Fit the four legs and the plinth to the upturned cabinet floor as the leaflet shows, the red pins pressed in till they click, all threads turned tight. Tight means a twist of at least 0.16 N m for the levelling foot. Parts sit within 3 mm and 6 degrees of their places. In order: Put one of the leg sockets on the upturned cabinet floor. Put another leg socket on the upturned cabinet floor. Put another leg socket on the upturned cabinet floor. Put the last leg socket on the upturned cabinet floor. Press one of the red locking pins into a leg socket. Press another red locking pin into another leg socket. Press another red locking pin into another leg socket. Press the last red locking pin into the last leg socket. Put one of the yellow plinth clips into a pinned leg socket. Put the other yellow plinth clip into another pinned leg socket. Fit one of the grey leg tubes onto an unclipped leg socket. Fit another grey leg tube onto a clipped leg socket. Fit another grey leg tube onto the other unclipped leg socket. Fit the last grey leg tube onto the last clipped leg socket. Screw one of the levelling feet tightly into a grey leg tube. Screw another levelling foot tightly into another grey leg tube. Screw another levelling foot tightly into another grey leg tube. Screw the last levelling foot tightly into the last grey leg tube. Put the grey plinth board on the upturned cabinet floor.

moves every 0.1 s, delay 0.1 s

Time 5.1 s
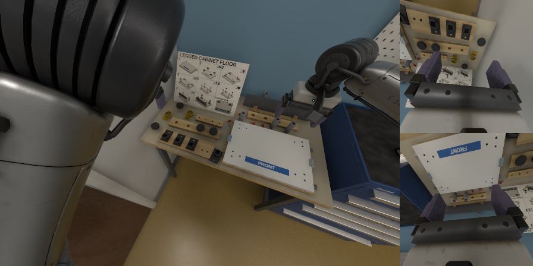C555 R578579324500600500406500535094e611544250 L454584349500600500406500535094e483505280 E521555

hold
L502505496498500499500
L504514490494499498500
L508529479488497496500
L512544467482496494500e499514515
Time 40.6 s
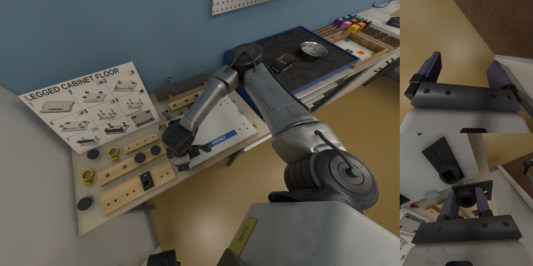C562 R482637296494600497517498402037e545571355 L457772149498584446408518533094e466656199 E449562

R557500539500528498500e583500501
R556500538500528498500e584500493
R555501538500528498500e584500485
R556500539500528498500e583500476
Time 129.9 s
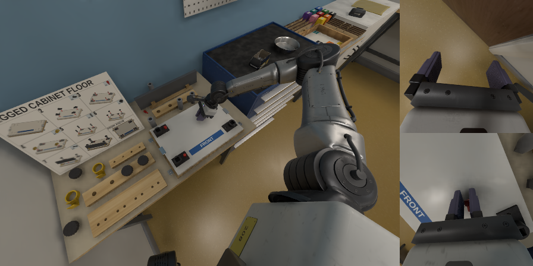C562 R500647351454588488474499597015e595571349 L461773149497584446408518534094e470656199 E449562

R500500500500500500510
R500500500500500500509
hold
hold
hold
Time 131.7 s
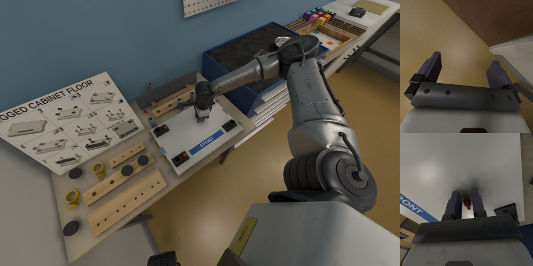C562 R501650351492600498470500596024e577567354 L461773149497584446408518534094e470656199 E449562

R501501500501500496500
hold
hold
hold
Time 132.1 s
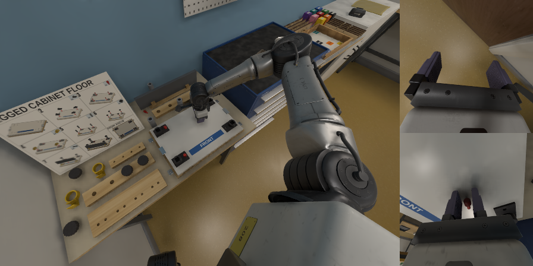C562 R501650351500600500470500595024e573567354 L461773149497584446408518534094e470656199 E449562

R500500500500500500497
hold
hold
R500500500500499500497
hold
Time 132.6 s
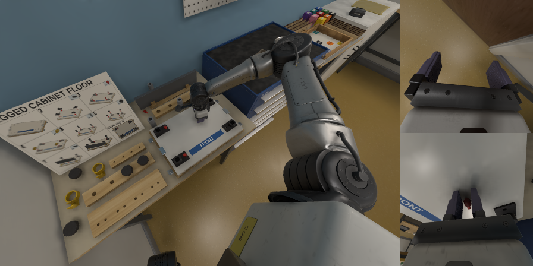C562 R501650351500600500470500595018e573567354 L461773149497584446408518534094e470656199 E449562

R500500500500500500497
hold
R500500500500500500497
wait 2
R500497500500500500496
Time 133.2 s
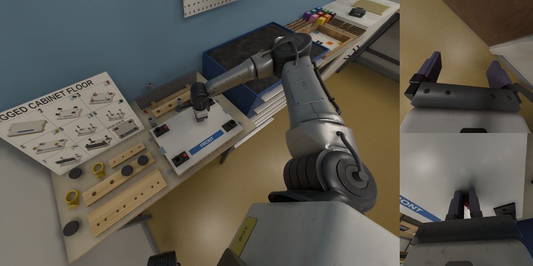C562 R501650351500600500470500595014e573567354 L461773149497584446408518534094e470656199 E449562

R500490501500500501509
R501483505498498505500
R502477512494495511500
R503479521490492518500
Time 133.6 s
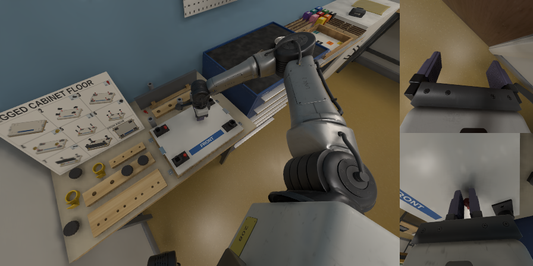C562 R501647352497600499468500595014e576566354 L460773149497584446408518534094e470656199 E449562

R504486529486488526500
R505492533485486530500
R505493534485486530500
R504494529488488526500
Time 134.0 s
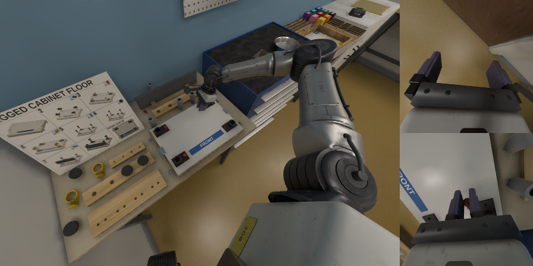C562 R503640362466591478453504588015e591569350 L461773149497584446408518534094e470656199 E449562

R502495520492492519500
R501497510496495511500
R500499503
hold
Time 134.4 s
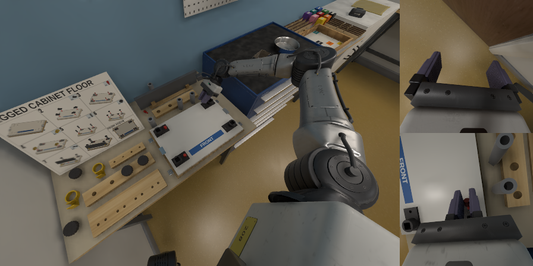C562 R504638372446575461442500581015e593573349 L461773149497584446408518534094e470656199 E449562

hold
hold
R500503500
R501506500
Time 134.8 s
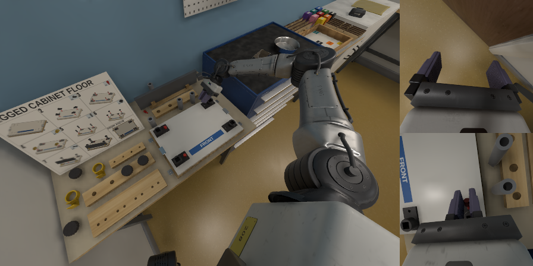C562 R504638372446574461441500581015e593573349 L461773149497584446408518534094e470656199 E449562

R501509501
R502512501
R501510501
R501507501499500500500
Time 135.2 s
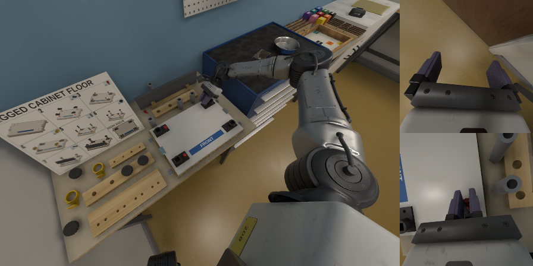C562 R505642372446574461441500581015e592575350 L461773149497584446408518534094e470656199 E449562

R503503503
R506501505
R507500505
R505499503501500499500
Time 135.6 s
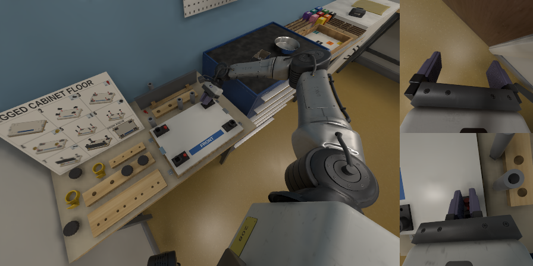C562 R506643374446574460441500581015e592575350 L461773149497584446408518534094e470656199 E449562

R505499503503500496500
R506499504505500492500
R505500503509500487500
R503500501513500482500
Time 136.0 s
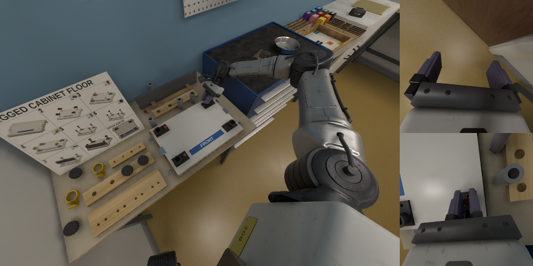C562 R508643375452580464441501581015e593574349 L461773149497584446408519534094e470656199 E449562

R501501501516500478500
R502502502518500475500
R502503502519499474500
R502502502519500476500
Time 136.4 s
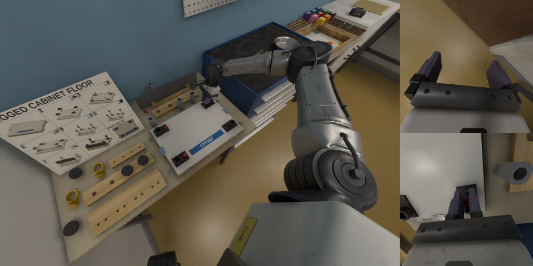C562 R509643375482597486441501581015e588570351 L461773149497584446408518534094e470656199 E449562

R499501501512500485500
R497500498
R495500495499500501500
R492499493497500504500
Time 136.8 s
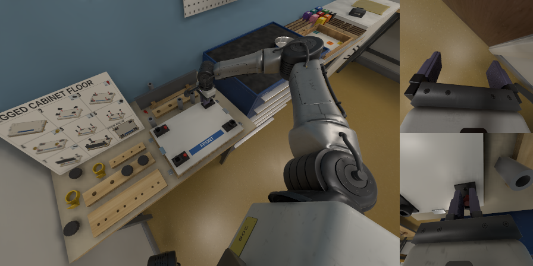C562 R508644375500600499441500581015e581568353 L461773149497584446408518534094e470656199 E449562

R494499495
R497500498
hold
hold
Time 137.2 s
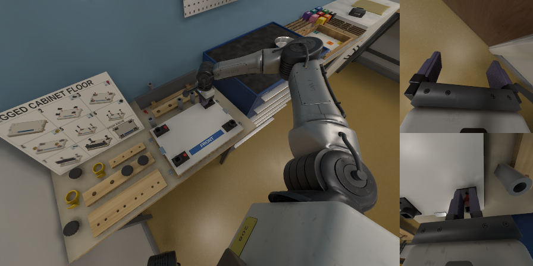C562 R506644373496600497441500581015e581568353 L461773149497584446408518534094e470656199 E449562

R500501500499500501490
R500502499498500502500
R500503499498500502500
R499503499499500502500
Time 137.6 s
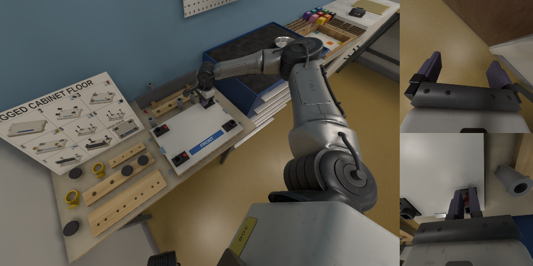C562 R506644373494600495441501581015e582569353 L461773149497584446408518534094e470656199 E449562

R499503500499500502500
R500502500
R500503500
R500504500
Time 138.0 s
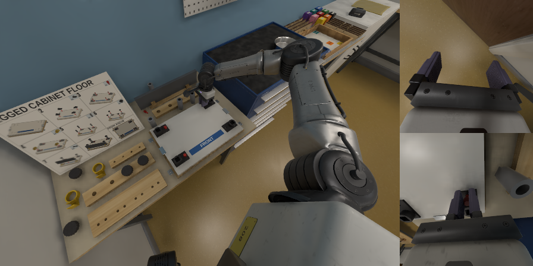C562 R506645373492600494441500581014e582569353 L461773149497584446408518534094e470656199 E449562

R500504500
hold
R500503499
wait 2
R500504499
hold
R500506498
R499507498
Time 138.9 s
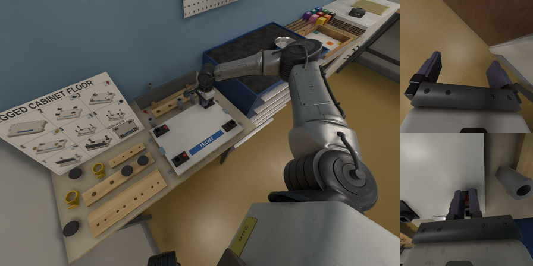C562 R506646373493600494441500581014e581570353 L461773149497584446408518534094e470656199 E449562

R499508498
R500508498500500500500
hold
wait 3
R500507498
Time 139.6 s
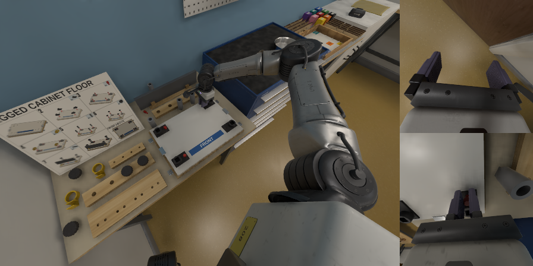C562 R506646373493600495441500581014e581570353 L461773149497584446408518534094e470657198 E449562

R500506497
R501504497
hold
hold
R500503499
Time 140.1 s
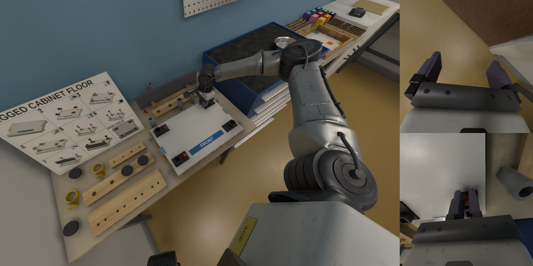C562 R506647373493600495441500581014e582570353 L461773149497584446408518534094e470656199 E449562

R500504499500500501500
hold
R500503498500500501500
R500504498
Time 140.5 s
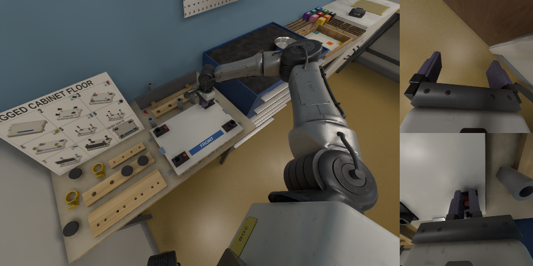C562 R506647373492600495441499581014e582570352 L461773149497584446408518534094e470656199 E449562

R500505499500500501500
hold
R499503499500500501500
R499503499
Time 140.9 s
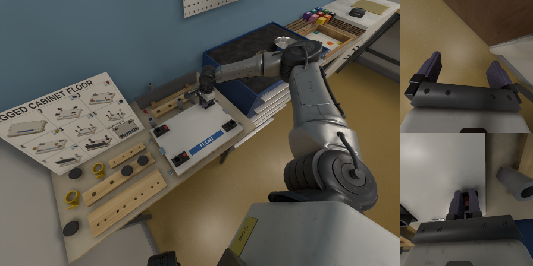C562 R506648373491599496441498581014e582570352 L461773149497584446408518534094e470656199 E449562

R499504499500499501500
hold
R500504499501500501500
hold
R499504500500500501500
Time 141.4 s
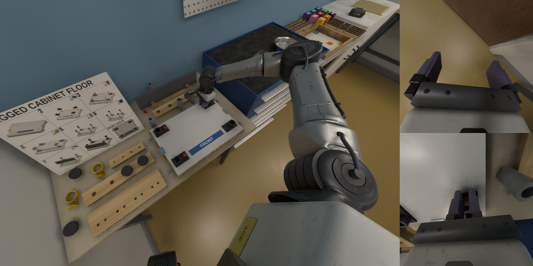C562 R506648373490599496440497580014e583570352 L461773149497584446408518534094e470656199 E449562

hold
R500500499500500500500
hold
hold
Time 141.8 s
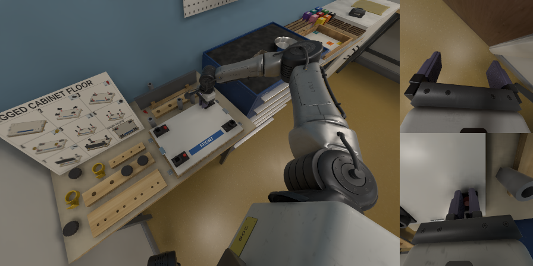C562 R506648373490599497440496580014e583570352 L460773149497584446408518534094e470657199 E449562

hold
hold
R499500499499500499500
R499500499499500498500
R499500499499500498500
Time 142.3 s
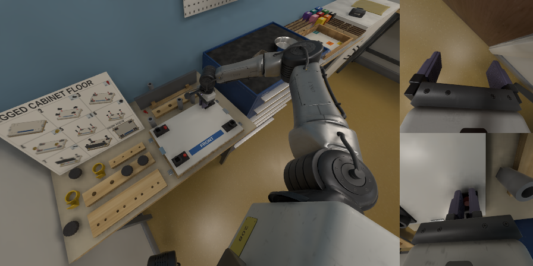C562 R506648373491599496440497580014e582570352 L461773149497584446408518534094e470656199 E449562

R499500499498500498500
hold
hold
hold
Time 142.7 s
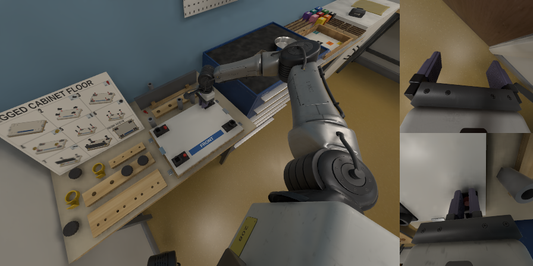C562 R506648373493600495440500580014e581570353 L461773149497584446408518534094e470656199 E449562

R500501499
R500503499
R500505499
R500507499
R500509499
R500511499
R500512499
R500512499
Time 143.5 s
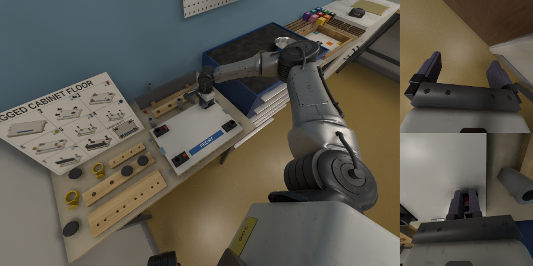C562 R506649373493600494441500580014e581571353 L461773149497584447408518534094e470657198 E449562

R500511499
hold
hold
R499501499500500500500
hold
